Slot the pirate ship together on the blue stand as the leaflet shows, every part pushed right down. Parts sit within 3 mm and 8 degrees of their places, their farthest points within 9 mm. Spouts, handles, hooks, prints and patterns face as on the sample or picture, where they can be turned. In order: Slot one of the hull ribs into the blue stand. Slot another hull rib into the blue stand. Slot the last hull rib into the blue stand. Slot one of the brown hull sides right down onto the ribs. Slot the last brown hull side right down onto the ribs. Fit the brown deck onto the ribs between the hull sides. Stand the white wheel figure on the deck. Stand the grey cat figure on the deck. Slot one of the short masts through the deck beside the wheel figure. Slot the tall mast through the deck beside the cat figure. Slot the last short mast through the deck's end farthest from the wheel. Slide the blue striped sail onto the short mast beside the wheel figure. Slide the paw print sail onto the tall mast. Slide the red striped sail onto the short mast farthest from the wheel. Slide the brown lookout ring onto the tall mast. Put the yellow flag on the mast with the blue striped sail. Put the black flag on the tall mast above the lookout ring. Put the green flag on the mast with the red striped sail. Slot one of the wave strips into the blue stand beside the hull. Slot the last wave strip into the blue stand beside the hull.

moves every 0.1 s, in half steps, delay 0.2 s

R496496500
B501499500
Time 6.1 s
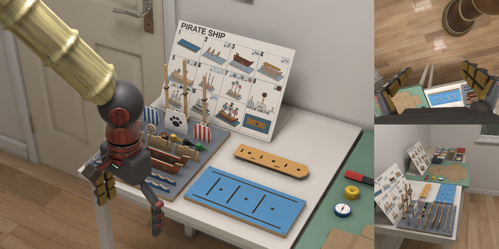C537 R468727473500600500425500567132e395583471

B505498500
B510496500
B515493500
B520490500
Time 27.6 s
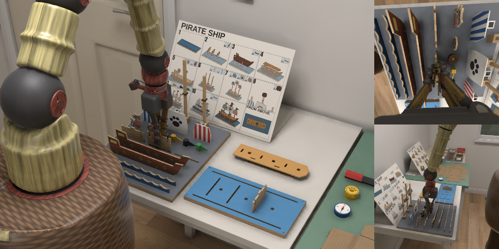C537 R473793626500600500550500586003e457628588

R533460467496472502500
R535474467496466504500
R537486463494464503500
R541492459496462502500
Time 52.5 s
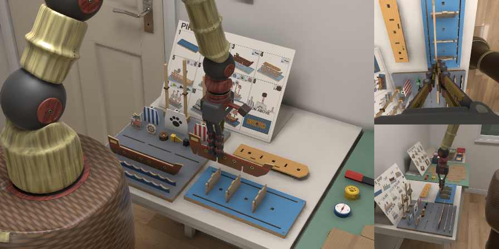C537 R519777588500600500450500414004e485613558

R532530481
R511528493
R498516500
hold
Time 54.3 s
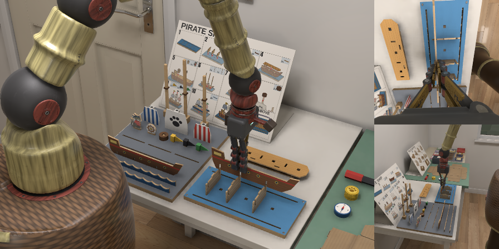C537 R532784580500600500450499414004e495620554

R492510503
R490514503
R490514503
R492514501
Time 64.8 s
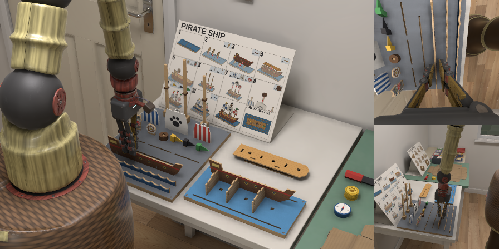C537 R454791612502600499450500414016e444621585

hold
hold
R502496496
hold
hold
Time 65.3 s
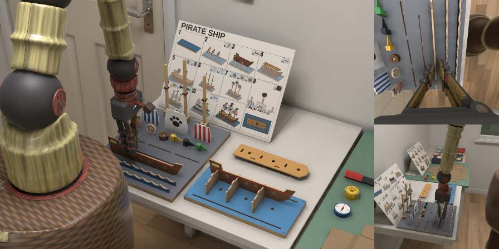C537 R454791612502600500450501414016e445621585

hold
R504508500500500502500
R506518500500500504500
R506526500
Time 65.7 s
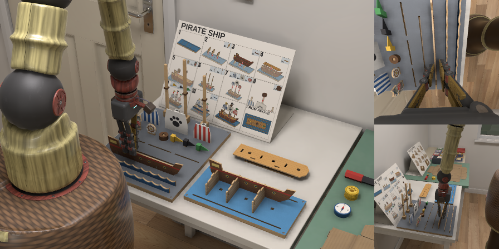C537 R454791612502600500450501414016e445621585

R502522500
R500512498
R498500496502500500500
hold
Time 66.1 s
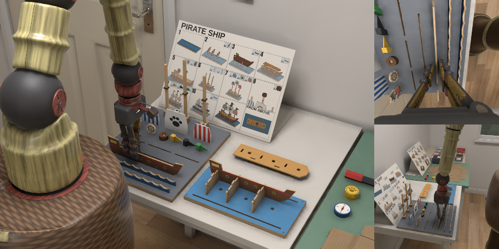C537 R455796613500600499450499414016e447625588

R500496496500500500484
hold
hold
hold
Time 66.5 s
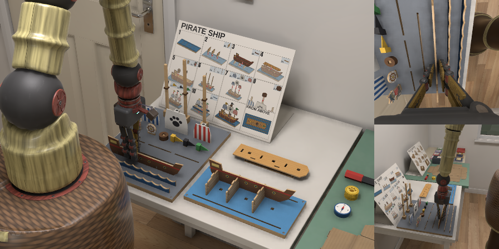C537 R455796612500600500450500414016e447626588

hold
hold
hold
hold
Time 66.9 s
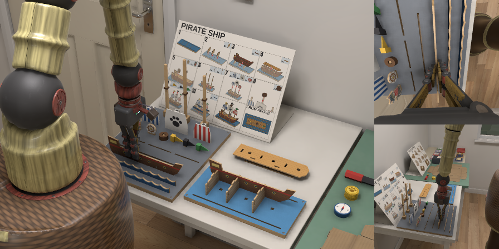C537 R455796612500600500450500414004e447626588

R500494498
R500484498
R502468496
R513442487
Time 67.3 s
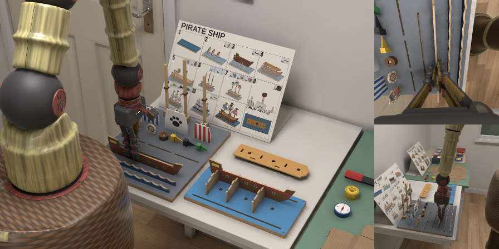C537 R455796612500600500450500414004e447626588

R532426477
R560434459
R583458443
R596478434
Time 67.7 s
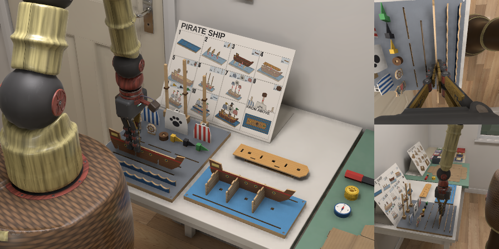C537 R458787610500600500450500414004e448617582

R600486434
R600488432
R598486432
R598486432
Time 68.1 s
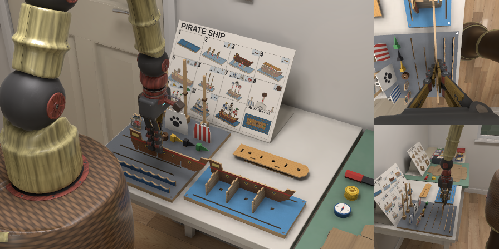C537 R476781598499600500450500414004e461611572

R598488432
R600490432
R600490430
R600490432
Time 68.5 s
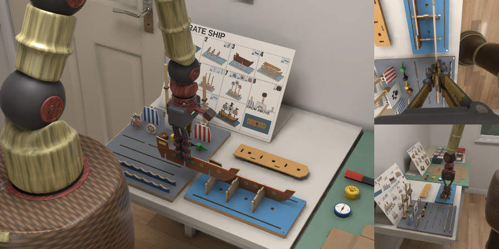C537 R496778585499600500450500414004e474610560

R596494434
R579508444
R560522459
R530530476
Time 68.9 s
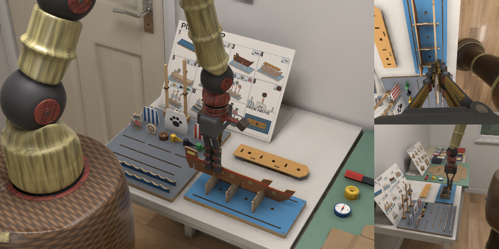C537 R516777571499600500450500414004e486610549

R511528493
R498516500
hold
hold
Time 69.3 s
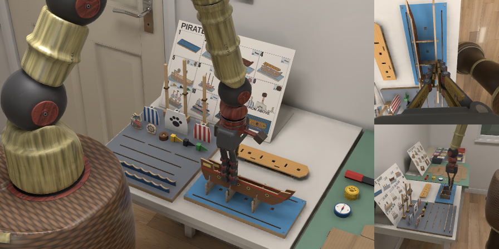C537 R524782566499600500450499414004e492615546

R498498498
hold
hold
R498498500
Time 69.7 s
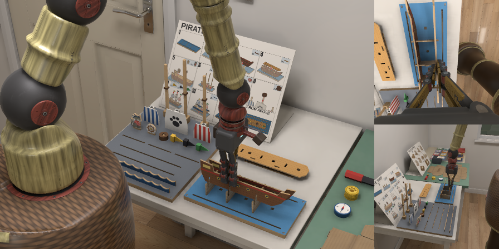C537 R524783566500600500450499414004e493616547

R496498500
hold
hold
hold
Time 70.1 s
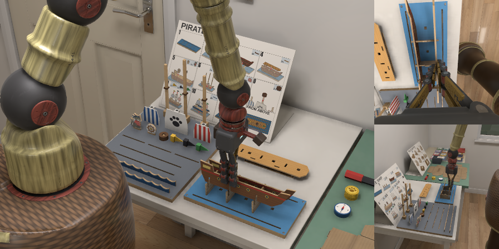C537 R524783566500600500450499414004e493616547

R498502500
R498506500
R496510502
R494510502
R490510501
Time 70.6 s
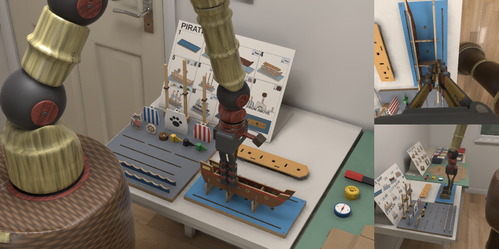C537 R524785566500600500450499414004e493617547

R490510503
R490512503
R492514501500500502500
R494514500
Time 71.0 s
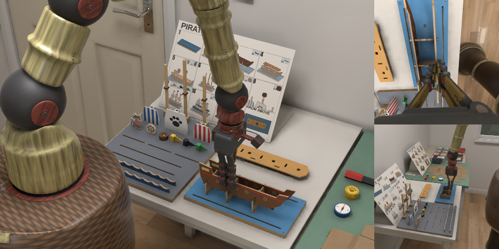C537 R523786567500600499450499414003e493618548

R494514500
R496512500
R498512498
R498514498
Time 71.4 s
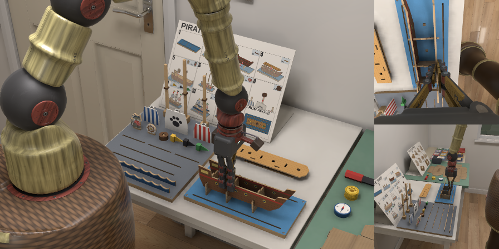C537 R523789567500600499450499414004e494620549

R498514498
R498514498
R498512498
R498506498
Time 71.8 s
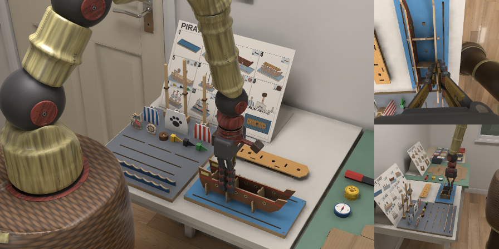C537 R523790567499600499450499414004e495622550

R498502498
hold
hold
R498502498500500500510
R498502498500500500507
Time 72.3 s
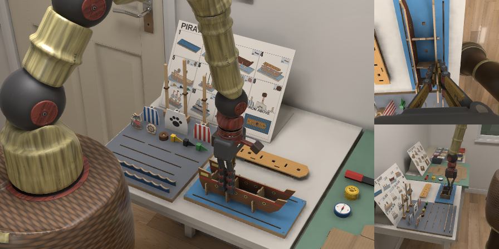C537 R523791567499600499450499414003e495622550

hold
hold
hold
hold
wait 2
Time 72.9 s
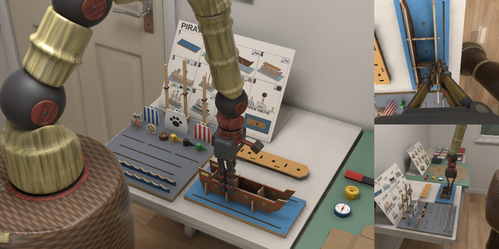C537 R523791567500600499450499414011e495622550

R498498496
R500490494
R511476493
R521458490502500500500
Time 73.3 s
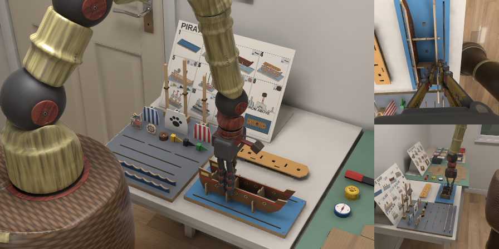C537 R523791567500600499450499414012e495622550

R534458483
R542476473
R544492474
R532498481
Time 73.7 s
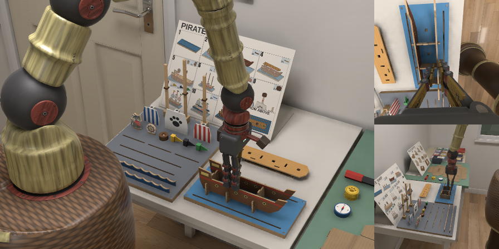C537 R527785565499600500450500414013e495618546

R517498489
hold
R498496498
hold
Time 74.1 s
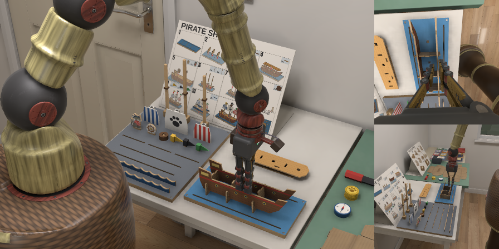C537 R535784561499600500450500414013e498619542

R498496498500500498487
hold
R498498500500500500500
hold
